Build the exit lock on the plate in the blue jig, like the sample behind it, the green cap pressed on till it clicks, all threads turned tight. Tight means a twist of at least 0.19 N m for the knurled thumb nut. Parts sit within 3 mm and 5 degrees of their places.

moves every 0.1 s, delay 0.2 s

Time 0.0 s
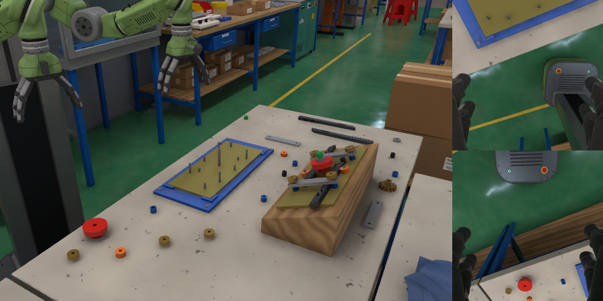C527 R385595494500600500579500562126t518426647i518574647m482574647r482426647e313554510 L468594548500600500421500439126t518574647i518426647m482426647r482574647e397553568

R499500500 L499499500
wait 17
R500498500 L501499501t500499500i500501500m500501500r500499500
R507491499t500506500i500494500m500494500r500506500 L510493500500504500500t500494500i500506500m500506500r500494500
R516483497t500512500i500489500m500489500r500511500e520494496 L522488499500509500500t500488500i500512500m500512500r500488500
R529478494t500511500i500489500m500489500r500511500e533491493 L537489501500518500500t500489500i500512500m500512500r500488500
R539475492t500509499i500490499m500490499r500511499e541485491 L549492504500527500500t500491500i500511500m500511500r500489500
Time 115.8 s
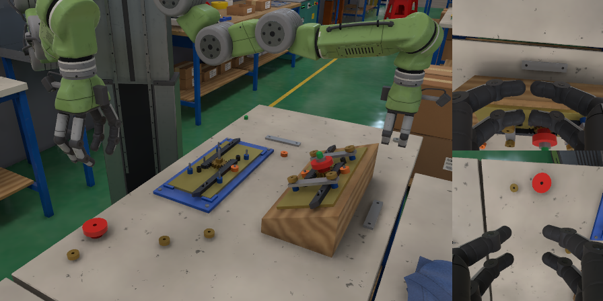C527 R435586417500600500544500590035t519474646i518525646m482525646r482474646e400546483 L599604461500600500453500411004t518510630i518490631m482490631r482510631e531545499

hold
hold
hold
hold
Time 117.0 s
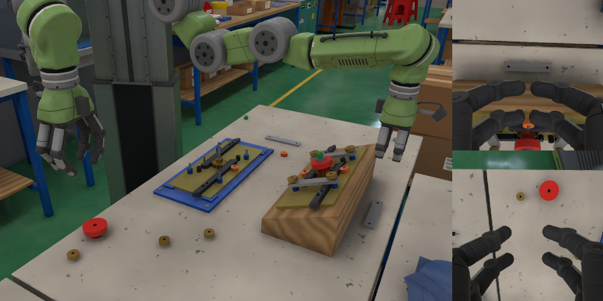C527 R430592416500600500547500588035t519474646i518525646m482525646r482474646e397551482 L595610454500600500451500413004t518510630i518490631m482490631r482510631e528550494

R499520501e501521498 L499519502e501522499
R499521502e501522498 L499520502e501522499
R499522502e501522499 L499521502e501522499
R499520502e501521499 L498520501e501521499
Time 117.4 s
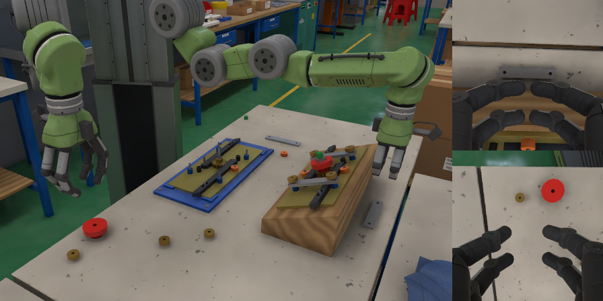C527 R430603415500600500547500588035t519474646i518525646m482525646r482474646e397561482 L595620454500600500451500413004t518510630i518490631m482490631r482510631e528560494

R499519501e501520498 L499519501e501520499
R499520501e501520498 L499519501e501520499
R499519502e501520499 L499519501e501520499
R499517502e501518499 L498517501e501519499
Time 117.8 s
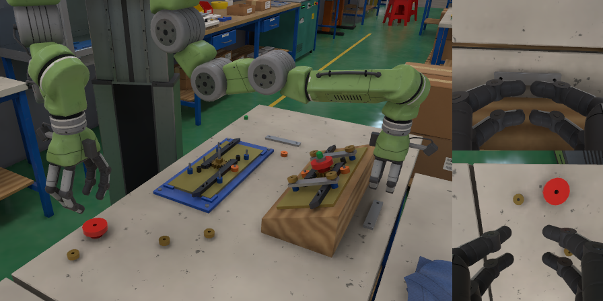C527 R430612416500600500547500588035t519474646i518525646m482525646r482474646e397571482 L595630454500600500451500413004t518510630i518490631m482490631r482510631e528570494

R499512501e501514498 L498512502e501516499
R499505501e502508497 L499505502e502509498
Re501503498 L499500501
hold
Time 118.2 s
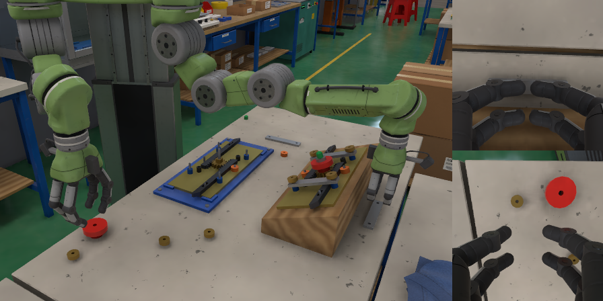C527 R430620416500600500547500588035t519474646i518525646m482525646r482474646e397579482 L595637454500600500451500413004t518510630i518490631m482490631r482510631e528578494

hold
hold
L498504502
L497508502e499510501
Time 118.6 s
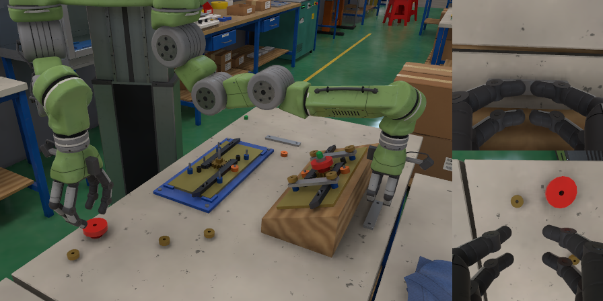C527 R430620416500600500547500588035t519474646i518525646m482525646r482474646e397579482 L595638454500600500451500413004t518510630i518490631m482490631r482510631e528578494

L495511503
L494513504
L495512503
L496512503
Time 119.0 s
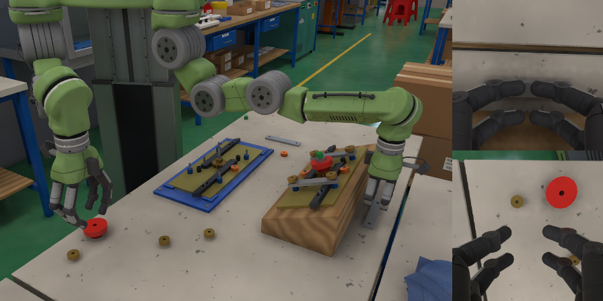C527 R430620416500600500547500588035t519474646i518525646m482525646r482474646e397580482 L594641455500600500451500413004t518510630i518490631m482490631r482510631e527582494

L497510502
L499509501
L499507501
L499506501
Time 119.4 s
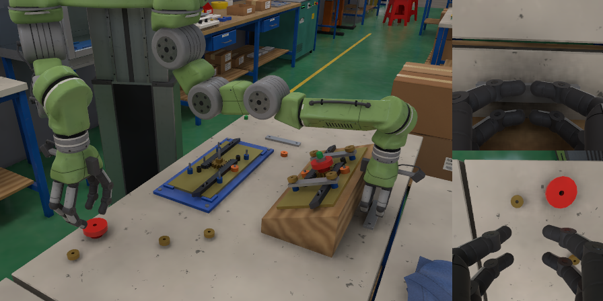C527 R430620416500600500547500588035t519474646i518525646m482525646r482474646e397580482 L592647455500600500451500413004t518510630i518490631m482490631r482510631e526585495

L499504501
Le500515500
hold
L500500501
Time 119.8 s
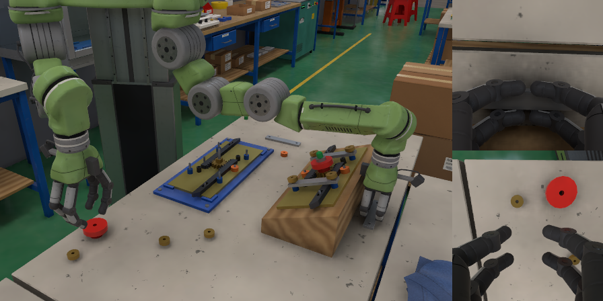C527 R430620416500600500547500588035t519474646i518525646m482525646r482474646e397580482 L593649455500600500451500413004t518510630i518490631m482490631r482510631e526587495

L502500499
L505499498
L506499497
L507499496
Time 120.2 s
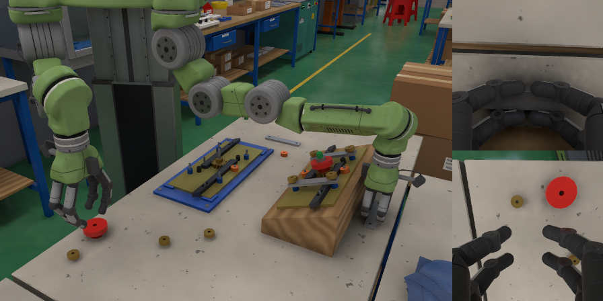C527 R430620416500600500547500588035t519474646i518525646m482525646r482474646e397580482 L593649455500600500451500413004t518510630i518490630m482490630r482510630e526588494

L508499496
L508499496
L507499496
L506499497
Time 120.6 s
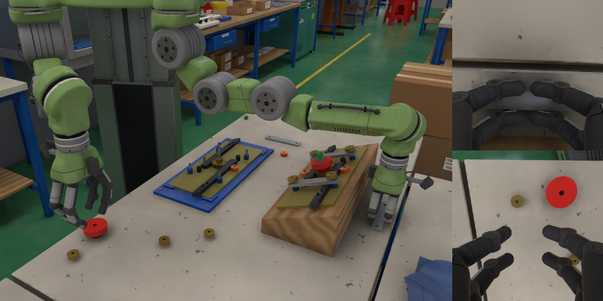C527 R430620416500600500547500588035t519474646i518525646m482525646r482474646e397580482 L597649453499600500451500413004t518510630i518490630m482490630r482510630e530585492

L504499498
L503499499
Lr500501501
hold
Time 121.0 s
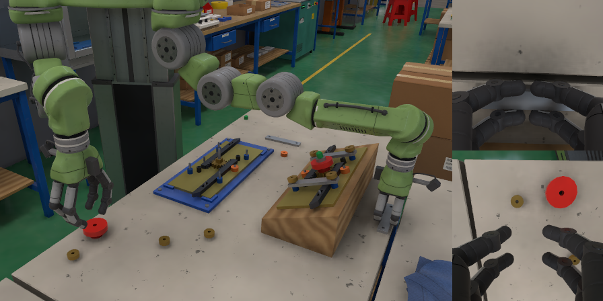C527 R430620416500600500547500588035t519474646i518525646m482525646r482474646e397580482 L600649451499600500451500413004t518510630i518490630m482490630r482510630e533582490

L499498501
L499496501
L499492501
L498489502
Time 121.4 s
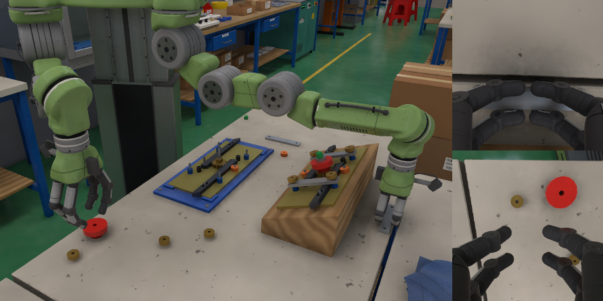C527 R430620416500600500547500588035t519474646i518525646m482525646r482474646e397580482 L600649451500600500451500413004t518510630i518490630m482490630r482510631e534581490

L498488502
L498489502500502500500r500500499
L499493501500512500500
L499497501500525500500
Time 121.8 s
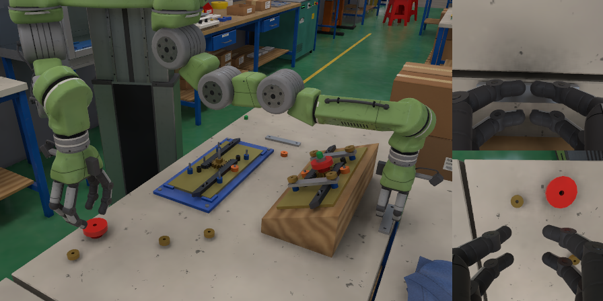C527 R430620416500600500547500588035t519474646i518525646m482525646r482474646e397580482 L600645451500600500450500413004t518510630i518490630m482490631r482510631e533580490

L498499501500539500500
L498499501499550500500t500503500i500497500m500497500r500503500
L498499501499554500500t500509500i500492500m500491500r500508500
L499499502500553500500t500514500i500486500m500486500r500514500
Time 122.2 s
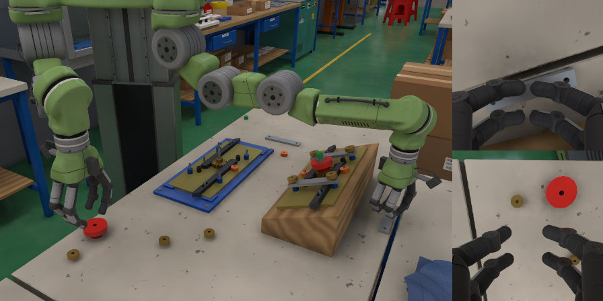C527 R430620416500600500547500588035t519474646i518525646m482525646r482474646e397580482 L600644451500600500417500444004t518510631i518490630m482490631r482510630e533580490

L499499502500551500500t500512500m500488500
L498499502500548500500m500492500
L498499501500538500500
L499499501500525500500
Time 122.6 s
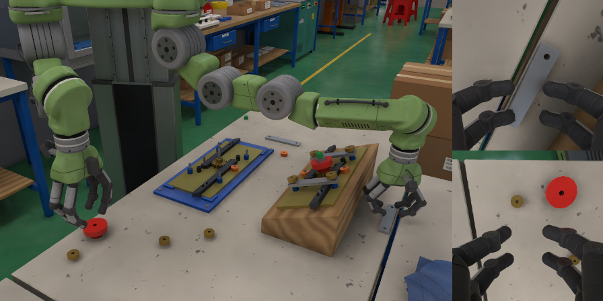C527 R430620416500600500547500588035t519474646i518525646m482525646r482474646e397580482 L600644451500600500402500519031t518524631i518477631m482477631r482523630e534584490

L499498501500512500500i500499500
L498498502500504500500
hold
hold
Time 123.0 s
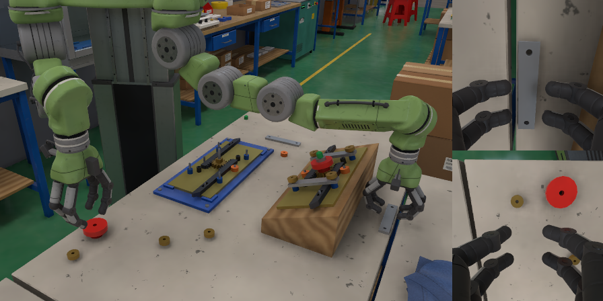C527 R430620416500600500547500588035t519474646i518525646m482525646r482474646e397580482 L600644451500600500413500549034t518525631i518475631m482475631r482524630e534585490

L499505501
L499511501
L499512501
L499510501t500497500i500503500m500503500r500498500
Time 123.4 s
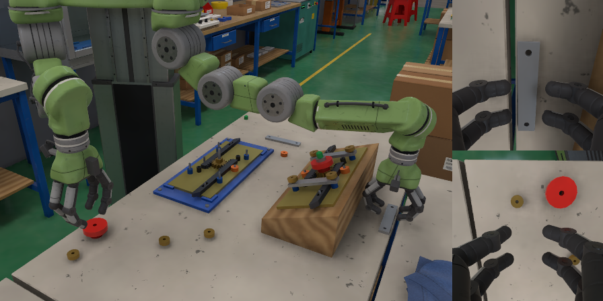C527 R430620416500600500547500588035t519474646i518525646m482525646r482474646e397580482 L600646451500600500413500550034t518525631i518475631m482475631r482524630e534585490

L499507501t500498500i500502500m500502500r500499500
L498504501t500496499i500505498m500505498r500495499
Lt500496500i500504500m500504500r500496500
Li500505500m500505500r500496500
